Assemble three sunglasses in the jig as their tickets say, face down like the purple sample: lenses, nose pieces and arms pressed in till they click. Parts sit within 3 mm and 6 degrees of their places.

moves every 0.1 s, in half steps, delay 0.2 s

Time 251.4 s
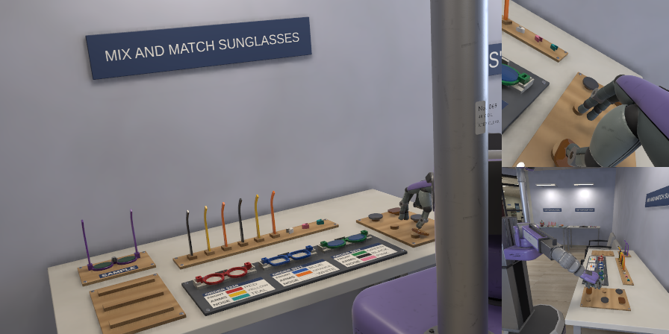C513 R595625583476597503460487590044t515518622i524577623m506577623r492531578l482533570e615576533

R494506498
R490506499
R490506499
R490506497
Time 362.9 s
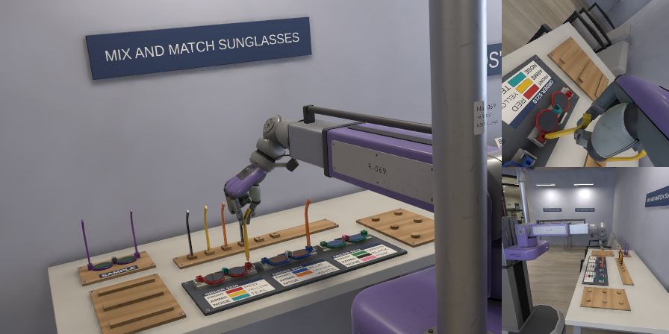C513 R485600546495599514407500462000t515540621i517553620m507532571r493529564l483531556e524551530

R498498496500532496500
R500496498500522498500
hold
hold
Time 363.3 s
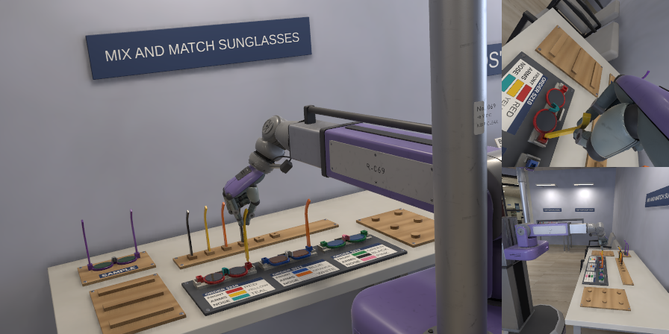C513 R484600545500599514402503480000t515540621i517553620m507532571r493529564l483531556e523550525

hold
R502500500
R504502502
R504504502
R504506500
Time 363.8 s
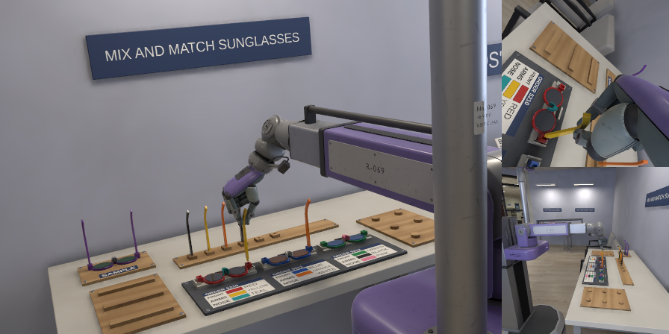C513 R484600546500599514402502482000t515540621i517553620m507532571r493529564l483531556e523551525

R502508500
R502508500
R502506498
hold
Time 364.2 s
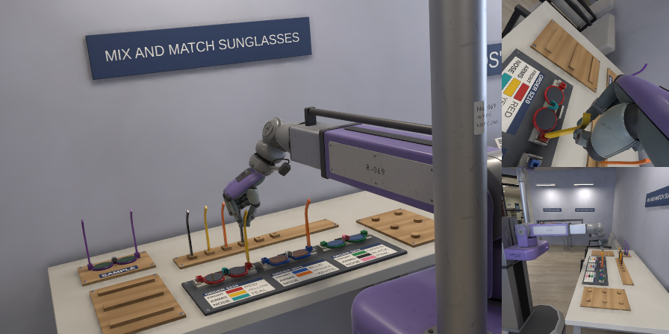C513 R485602546500599514402502482000t515540621i517553620m507532571r493529564l483531556e523552526

hold
hold
R502500500
R502504500
R502512500
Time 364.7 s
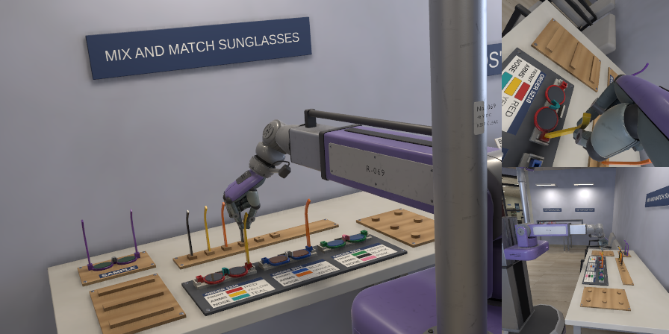C513 R485603546500599514402502482000t515540621i517553620m507532571r493529564l483531556e523553525

R502516498
R502516498
hold
hold
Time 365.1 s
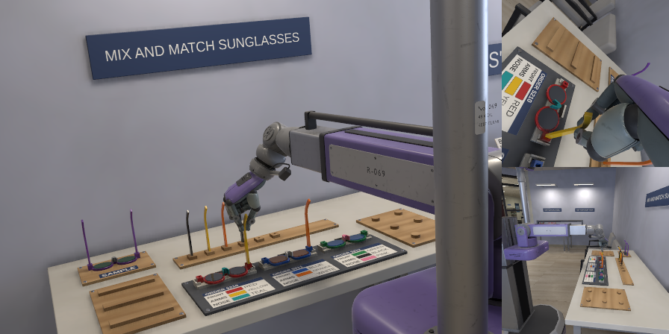C513 R485604545500599514402502482000t514540621i517553620m507532571r493529564l483531556e523554525

R502510502t504514494i502487495
R502506502t500500501i500501500r500500499
R502504502t500499500r500500501
R502502502r499500500
R502496500t501500499i500499500r500500499
R502490502t501499499i500501500r500500499
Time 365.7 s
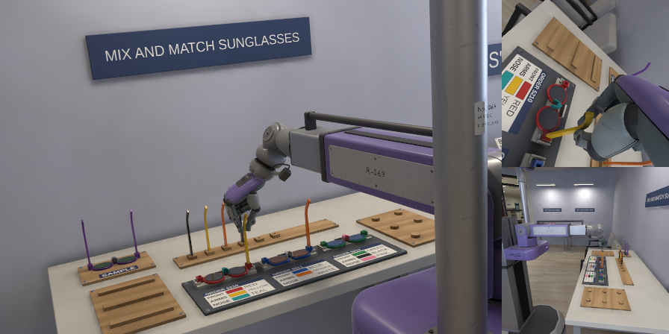C513 R484605546500599514402502482000t513538621i517556621m507532571r492529565l483531557e523554525

R497490510t500496500i499504501m500500501r500500501l500500501
R492488521t501491501i499510502m499501508r499501505l500500502
R487478537500494500500i499510502m499502511r499501506l499500509
R480466553500490502500t501495501i499506501m499502510l500499508
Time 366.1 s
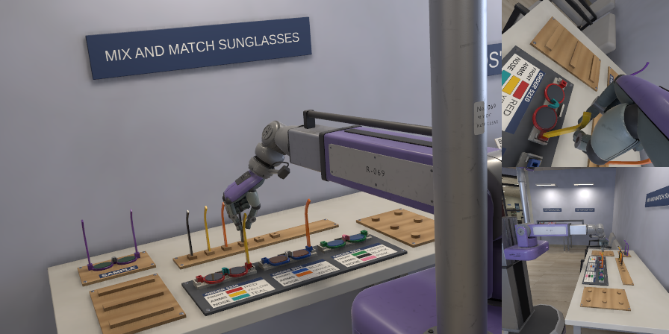C513 R483603549500599514402502482001t514532621i516563622m507532575r492529568l483531558e522553528

R474464570500486502500i499501500m500503508r500501503l500501508
R469468582502484502500r500501503
R467472588502484502500m500502503r500501503l500502504
R467474588500484502500m500501502r499501503l500501502
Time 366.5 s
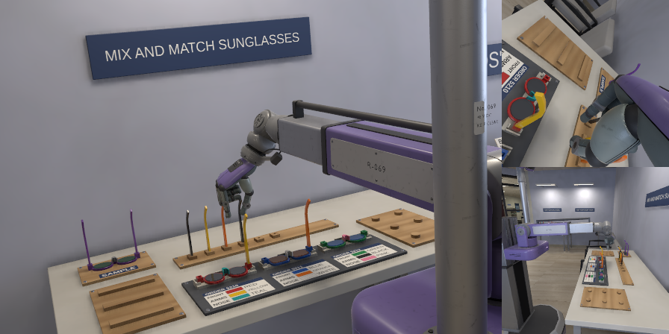C513 R478597562498599514404502473007t515529622i515566623m507535585r492530573l482531566e517547544

R469478584500484502500r499501503l500501502
R474484576502484504500l500501502
R479494559502488502500
R485504543
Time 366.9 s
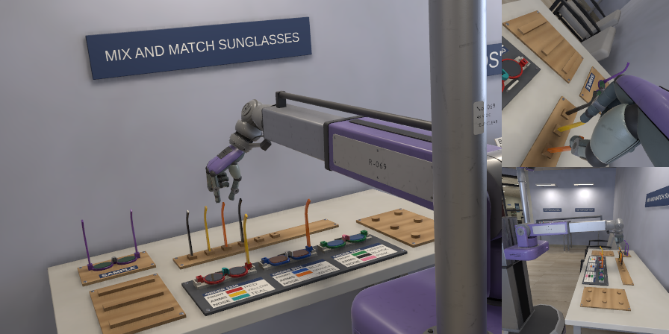C513 R471592580495599513408500461007t515529622i515566623m507536587r491532577l482532569e509544565

R492506523500498500500
hold
hold
hold
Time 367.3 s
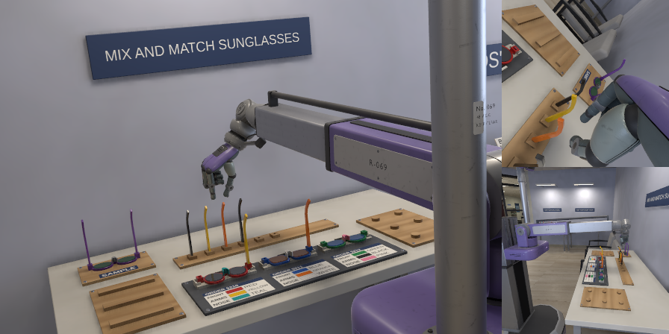C513 R469593586494599513409500459007t515529622i515566623m507536587r491532578l482533569e507545572

R504520496502500502500t500502500i500499500l501500501
R504542494
R504548496t501509497i501491498m500500499r500499498l501499500
R502542498t500501500i500499500m499500500r500499500l500500501
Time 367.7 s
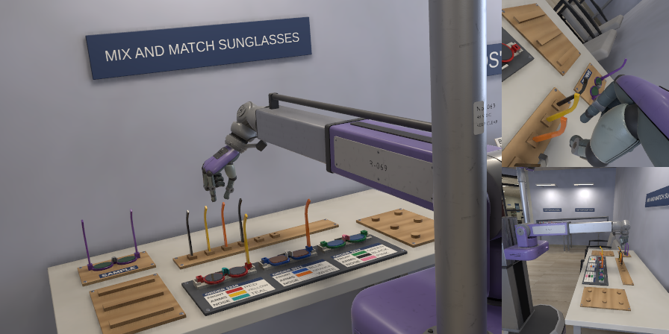C513 R469598585493599514409500459006t515530622i515565623m507536587r491532578l482533570e507549571

R502536498t500503500i500498500
R502526498t501511496i502489497m500499497r500499497l501500499
R502514498t500499500i500501500m500500501r500500499l501500501
Ri499504501
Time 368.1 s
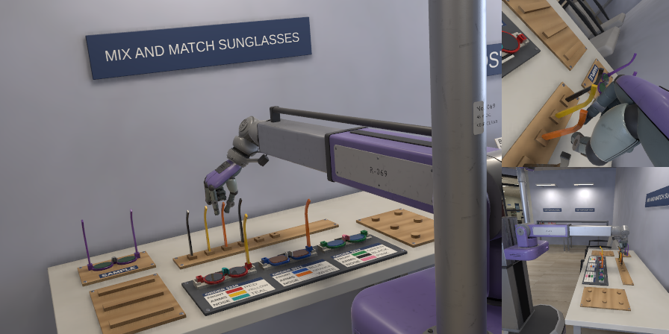C513 R469606585493599514409500459000t515537621i516558622m506536586r491531578l482532570e507556571

Rt499494502i499506501m500501502
Rt500506499i500498500m500500499r500500499l500501500
Rt500501501i500503501m501500500r501500500l500501501
Rt500503501i500501500r501500500
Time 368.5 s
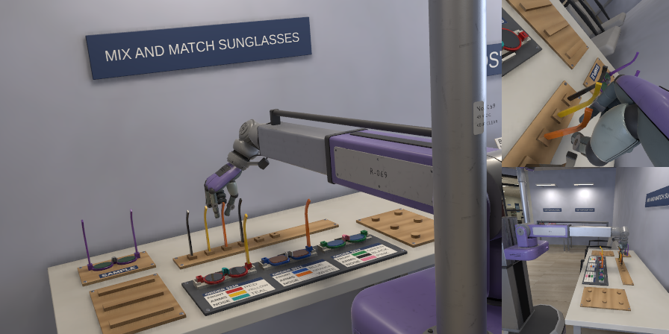C513 R469607585493599514409500459000t515535621i516562622m506536587r491531578l482532570e507556570

Rt500502501i500498500m500500501r500499500
Rt500504500i500498500r499500500
Rt500505500i500501500
Rt500505500i500499500
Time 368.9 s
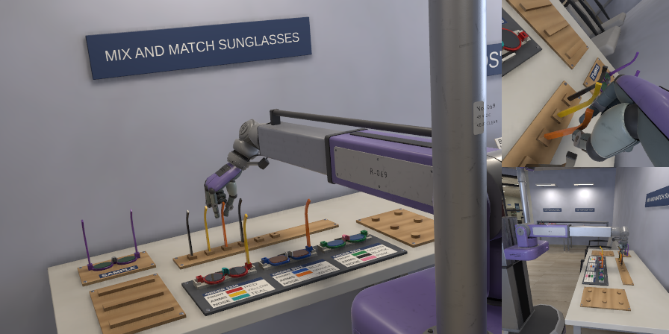C513 R469607585493599514409500459000t515538622i516561622m506536587r491531578l482533571e507556570

Rt500505500i501496499r500500499
hold
hold
Ri499505501
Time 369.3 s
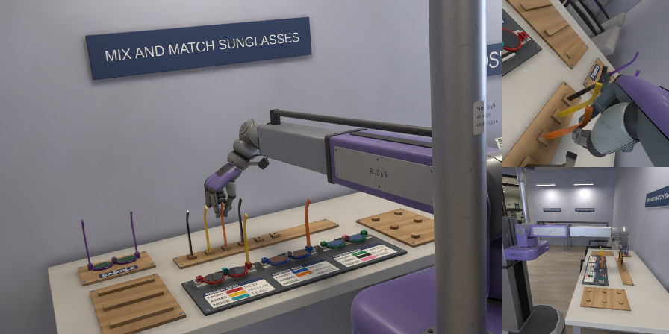C513 R469607585493599514409500459000t515540623i517558621m506537588r491531578l482533571e507556570

Rt500505498i499508502m500499499
Rt501516493i500496499m500498497r500499497l501499498
Rt503527487i503479494m500498496r500499496l501499496
Rt499501500i499502500m500499500r501500500l501500501
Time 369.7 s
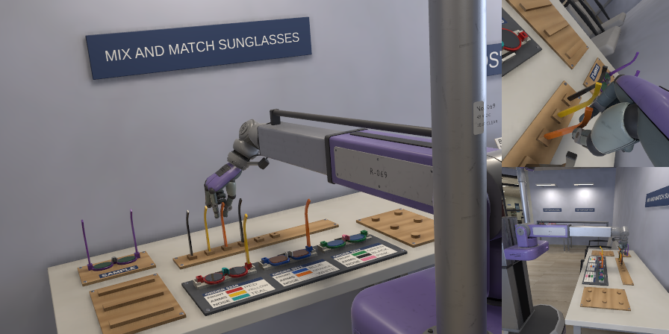C513 R469607585493599514409500459000t516542622i516562622m506537587r491531578l482532570e507556570

Rt500506497i501495499m500499499r500500501l501500501
Rt501518491i503484495m500498496r500499497l501500499
Rt503528483i505473489l501499496
Rt503527484m501498496r500499496l502499496
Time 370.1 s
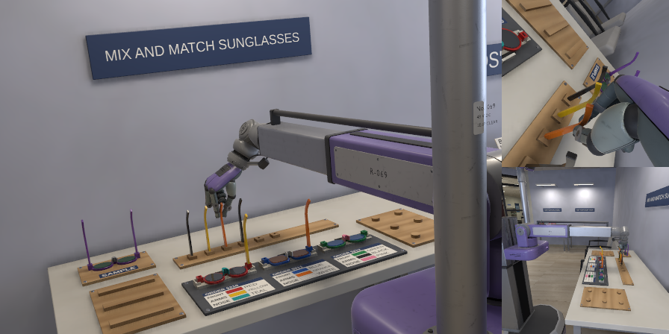C513 R469607585493599514409500459000t517544621i517559622m506537585r492530576l482532568e507556570

Rt503528484i505474489m501498496r500499496l502500496
Rm501498496r500499496l501500496
Ri505474489m500498496r500499496l501499496
Rr500499496l500499496
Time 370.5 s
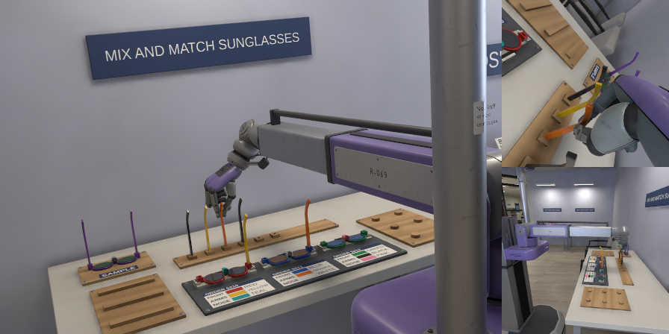C513 R469607585493599514409500459000t517545621i516558621m506537583r492529571l483531562e507556570

Rm500498496r500499496
R502494498r500499496
R504478496m501499496r500500496l501501498
R509460491
R524454472
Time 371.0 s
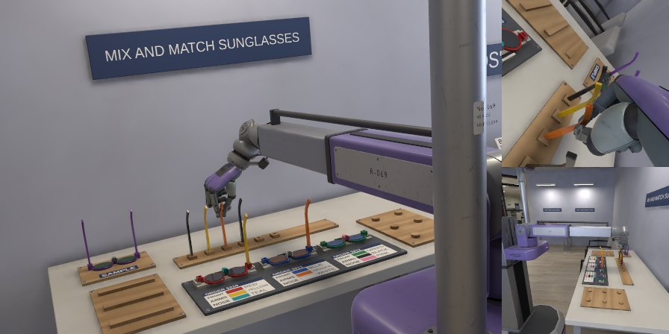C513 R469605585493599514409500459000t517545621i516559622m506536581r492528567l483530558e507555570

R540458449m500499496r500500497
R556472430
R563484421500502500500
R567488417m500499496r500501498
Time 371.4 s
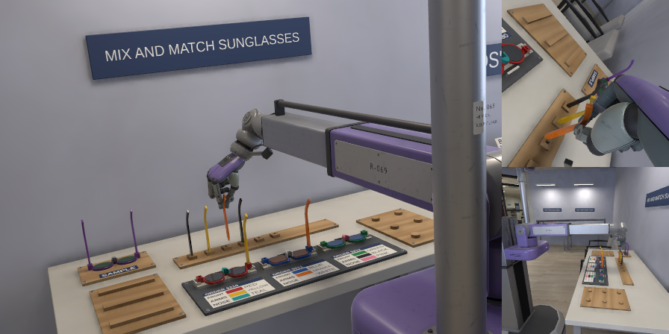C513 R474598578493599514409500459000t516545621i516559622m506536580r492528565l484531557e514548561

R567490415498502500500
R563496419m500499496l500500501
R556502428
R543516445t503527485m501499497
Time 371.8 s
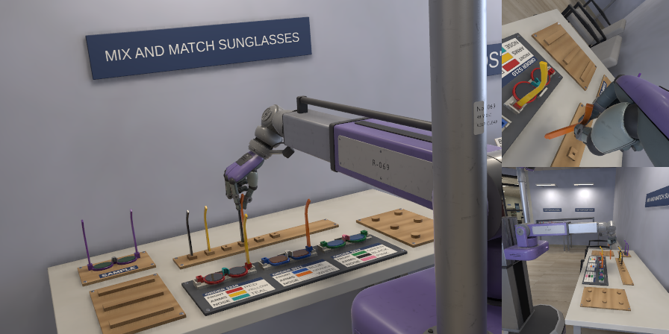C513 R487596561493599514408499460000t516545621i516559622m506536576r493529564l484531556e527547543

R529526464
R513520483m500499498
hold
hold
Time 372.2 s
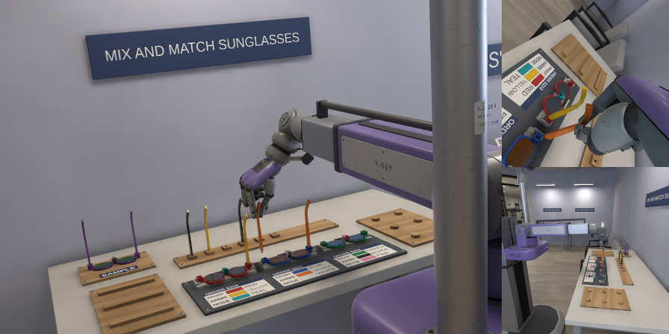C513 R495600550493599514408499460000t516545621i516559622m507535574r493529564l483531557e532551535

R502498500i505473488m500499498
hold
R504500498
Rm501499498
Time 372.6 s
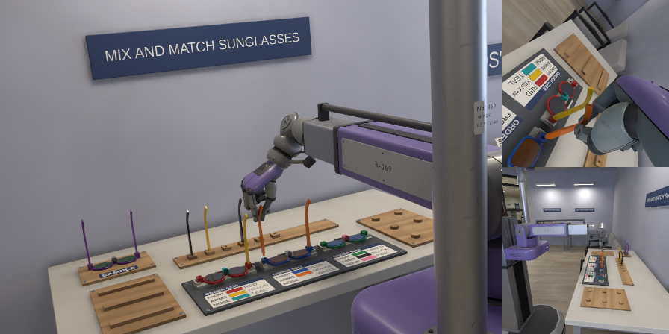C513 R495600550494599514408499460000t516545621i516559622m506534573r493529564l483531557e532551535

R504504498
R502506498
R502508498
R502508498
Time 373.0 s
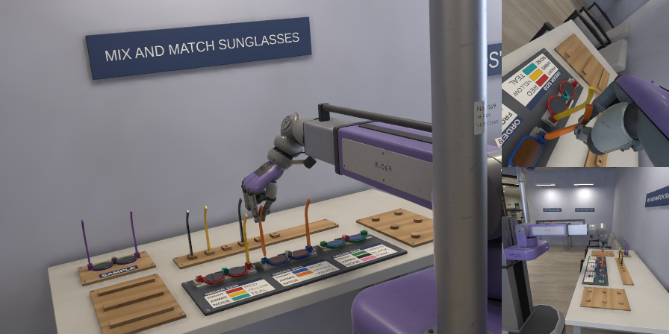C513 R496601550494599513408499460000t516545621i517559622m507534572r493529564l483531557e533552535

hold
R502500500
hold
hold
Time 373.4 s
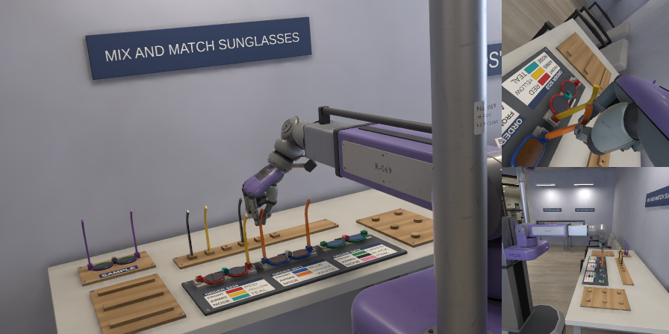C513 R495603550494599513408499460000t516545621i517559622m507534572r493529564l483531557e533553535

R504502500500502504500
R508506501498502506500
R508512501
R504516500
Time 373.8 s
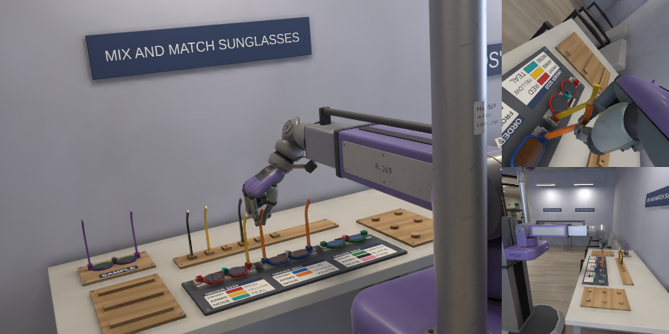C513 R496603550492599513408497461000t516545621i517559622m507534572r493529564l483531557e534554535

R502516500t505527485m500499498
hold
hold
R500510500t502514494i502485496m500499499r500500499
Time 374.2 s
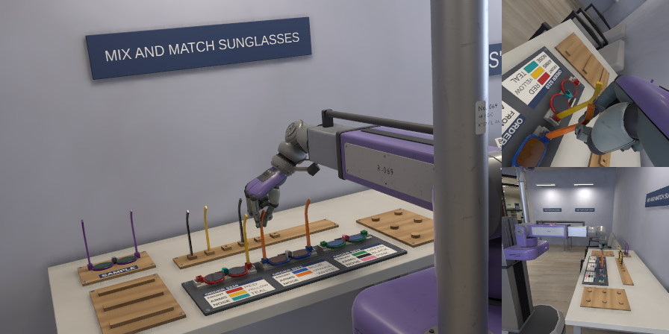C513 R496604550491599513408496461000t515546621i516559622m507534572r493529564l483531557e534555535

R500506500t500499500i500499500m501500500r500500499l500500499
R502504500i501500500m501500500r499500500l500500499
R502502498i500501500m500501500r499500500l500500501
R502496498t500500499m499500500r500500501l500500501
R500492500t500499500i500501500r501500500
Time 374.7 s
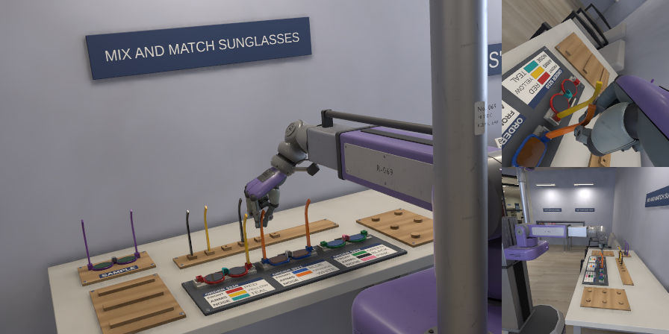C513 R496605551491599513408497461000t515544621i516561622m507534572r492529564l483531556e534555535

R495488512t500495500i500504500r501500500
R486484525t500487500i499509500m500501503r500500503l500499505
R471474538m500500508r499501509l500501509
R454466546t500491501i499504501m500501507l500501506
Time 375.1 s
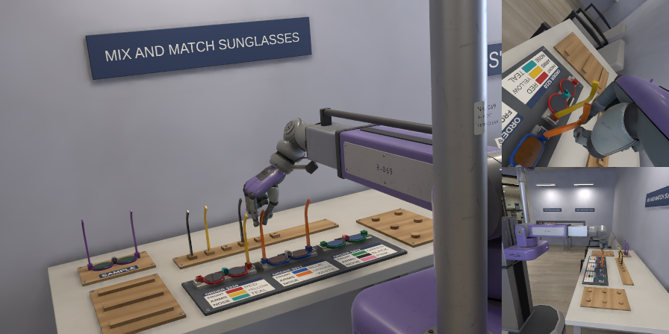C513 R495603553491599512408497461000t515538621i516566622m506534573r493529566l483530558e533554538

R433466555502498498500i500500501m500500508r499501506l500501503
R419470560i500498500m500501506r499502504l500500505
R413474559i500497500m500501505r499502504l500501506
R411476559500500500500m500501503r500501503l500501502
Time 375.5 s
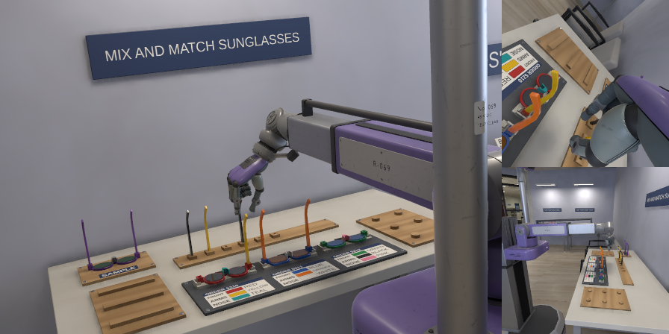C513 R482596564493599513408498460008t515529622i515569623m507535583r492530575l483531565e520548550

R415480555i500498500m500501503l500501502
R424482550502500498500l500501502
R439494539
R456504529l500500502
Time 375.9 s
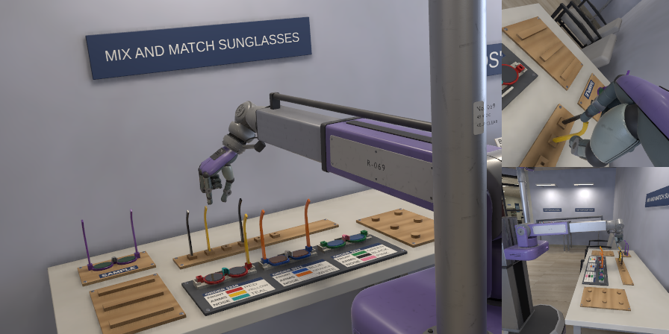C513 R464592576494599513408499460008t515529622i515566623m507536587r491531578l482532569e503544563

R477506516
hold
hold
hold
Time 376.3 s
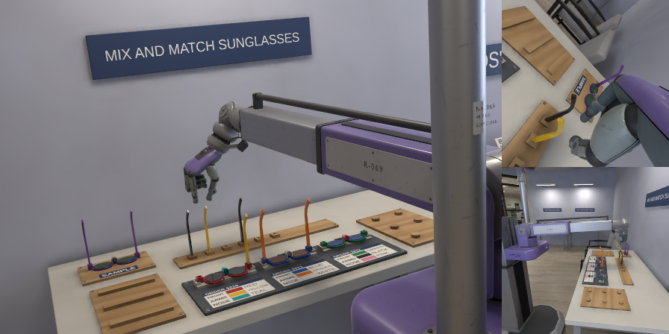C513 R457593581494599513408500460008t515529622i515566623m507536587r492531578l482532570e497545567

hold
hold
R504520496t500504500i500496500
R504542494502500502500t501508498i501492499m500500499r500500499l500500499
R504550496t500502500i500499500m500501500l500501500
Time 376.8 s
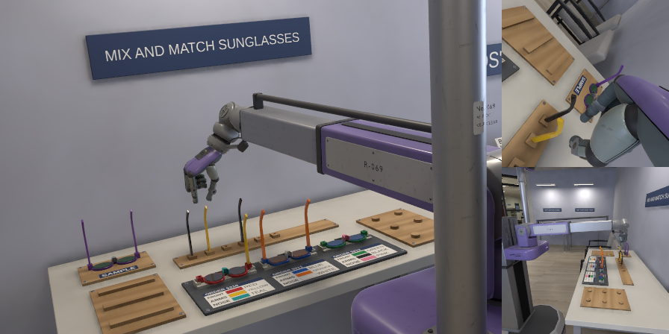C513 R457594581494599513408500460007t515529622i515566623m507536587r492531578l482532570e497546566

R504542498t500504499i501496499
R504536498t500499500i500501500l500500501
R502526498t500499500
R502514500m500499500
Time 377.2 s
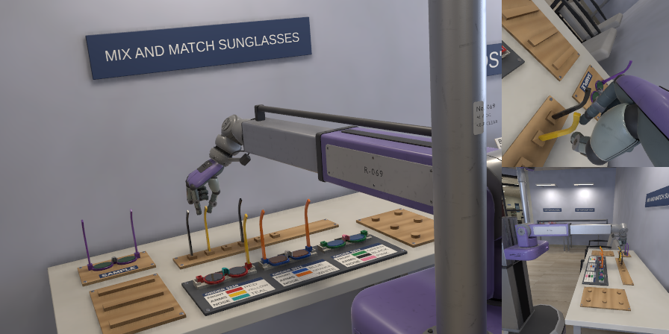C513 R458604580493599514408499460000t515534622i516560622m507537587r492531578l482533570e498555566

hold
hold
hold
hold
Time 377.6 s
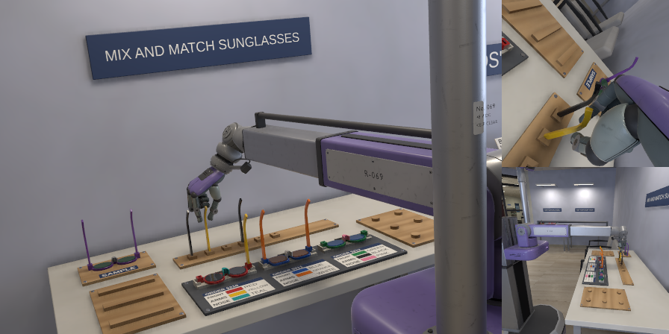C513 R457607580493599514408499460001t515533622i516562622m507536587r492531578l482532570e498557566

Rt500501500i499506501
Rt500505500i500502500
hold
Rt500504500
Rt499504500i499502500
hold
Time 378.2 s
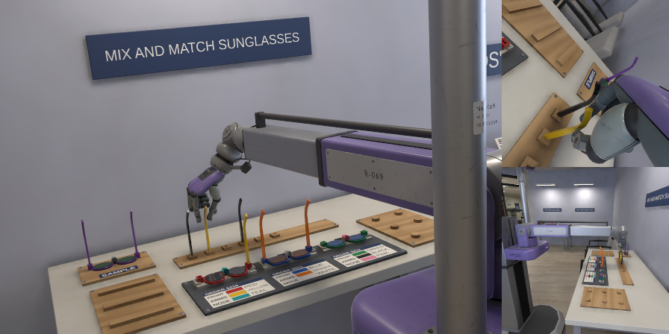C513 R457607580493599514408499460000t515537622i516564622m507536587r492531578l482532570e498557566

Rt500503500
Rt500504500i500502501
Rt500504500i500503501
Ri500504500
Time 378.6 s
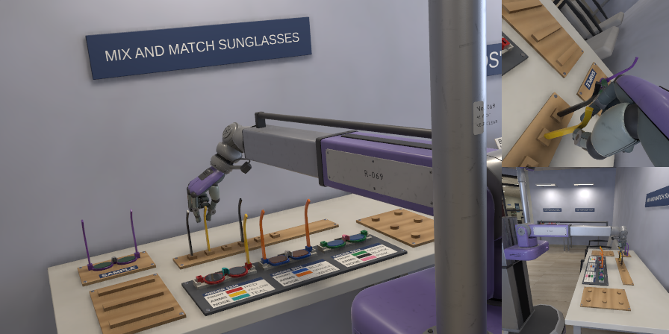C513 R457607580493599514408499460000t515539622i515566623m506536587r492531578l482532570e498557566

Rt500507497i500496499m500499498r500499498l501500499
Rt500502499i500497500m500500499r499500500l501500500
Rt499504499i500495499
Rt499503500i500499500
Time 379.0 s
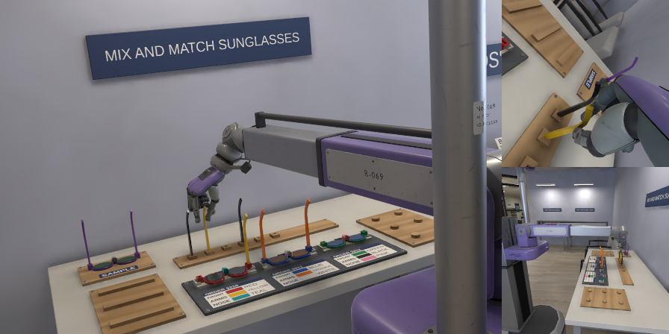C513 R457607580493599514408499460000t516541622i515566623m506537587r491531577l482532570e498557566

Ri500499500m500499500
hold
Ri500498500r501500500
Ri501496499
